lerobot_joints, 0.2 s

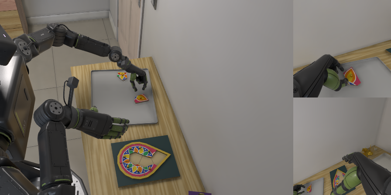R joints 105 48 -69 143 -112 91 -39, 387 -73 449, 33 65 -68, 87 -50 -6, 96, tips 15 -12 123, 21 106 124, 4 106 125, -13 107 122, -28 104 102. L joints 34 62 -52 75 89 -28 16, 542 390 55, 10 -46 -88, -98 -20 0, 14, tips 15 -26 125, 15 -67 125, 6 -44 74, -10 -40 66, -22 -39 59. Torso joints 395. Base. Camera 390 -673 1264, 12 63 -77, 99 -9 8
{"right_j1.pos": 104.5, "right_j2.pos": 48.1, "right_j3.pos": -68.7, "right_j4.pos": 142.8, "right_j5.pos": -112.1, "right_j6.pos": 91.0, "right_j7.pos": -38.8, "right_grip.pos": 100, "right_thumb_x.pos": 14.9, "right_thumb_y.pos": -12.0, "right_thumb_z.pos": 123.1, "right_index_x.pos": 21.1, "right_index_y.pos": 105.6, "right_index_z.pos": 124.2, "right_middle_x.pos": 3.9, "right_middle_y.pos": 106.3, "right_middle_z.pos": 125.3, "right_ring_x.pos": -12.5, "right_ring_y.pos": 106.7, "right_ring_z.pos": 121.6, "right_little_x.pos": -28.2, "right_little_y.pos": 104.3, "right_little_z.pos": 102.2, "left_j1.pos": 34.2, "left_j2.pos": 61.9, "left_j3.pos": -52.0, "left_j4.pos": 75.2, "left_j5.pos": 89.3, "left_j6.pos": -27.8, "left_j7.pos": 15.6, "left_grip.pos": 14, "left_thumb_x.pos": 15.2, "left_thumb_y.pos": -26.4, "left_thumb_z.pos": 124.5, "left_index_x.pos": 15.4, "left_index_y.pos": -66.7, "left_index_z.pos": 125.2, "left_middle_x.pos": 6.5, "left_middle_y.pos": -43.7, "left_middle_z.pos": 74.4, "left_ring_x.pos": -10.0, "left_ring_y.pos": -40.0, "left_ring_z.pos": 66.1, "left_little_x.pos": -21.8, "left_little_y.pos": -39.1, "left_little_z.pos": 59.2, "t1.pos": 394.9, "forward.pos": 0.0, "left.pos": 0.0, "turn_left.pos": 0.0}

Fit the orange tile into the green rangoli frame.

{"right_j1.pos": 104.5, "right_j2.pos": 48.1, "right_j3.pos": -68.7, "right_j4.pos": 142.8, "right_j5.pos": -112.2, "right_j6.pos": 91.0, "right_j7.pos": -38.8, "right_grip.pos": 100, "right_thumb_x.pos": 14.9, "right_thumb_y.pos": -12.0, "right_thumb_z.pos": 123.1, "right_index_x.pos": 21.1, "right_index_y.pos": 105.6, "right_index_z.pos": 124.3, "right_middle_x.pos": 3.9, "right_middle_y.pos": 106.3, "right_middle_z.pos": 125.3, "right_ring_x.pos": -12.6, "right_ring_y.pos": 106.7, "right_ring_z.pos": 121.6, "right_little_x.pos": -28.2, "right_little_y.pos": 104.3, "right_little_z.pos": 102.2, "left_j1.pos": 34.2, "left_j2.pos": 60.6, "left_j3.pos": -52.9, "left_j4.pos": 75.4, "left_j5.pos": 86.3, "left_j6.pos": -26.8, "left_j7.pos": 18.3, "left_grip.pos": 10, "left_thumb_x.pos": 15.2, "left_thumb_y.pos": -29.8, "left_thumb_z.pos": 124.5, "left_index_x.pos": 15.4, "left_index_y.pos": -65.8, "left_index_z.pos": 125.2, "left_middle_x.pos": 6.4, "left_middle_y.pos": -43.8, "left_middle_z.pos": 74.6, "left_ring_x.pos": -10.0, "left_ring_y.pos": -40.6, "left_ring_z.pos": 65.3, "left_little_x.pos": -21.6, "left_little_y.pos": -39.1, "left_little_z.pos": 59.1, "t1.pos": 394.8, "forward.pos": 0.1, "left.pos": 0.0, "turn_left.pos": 0.0}
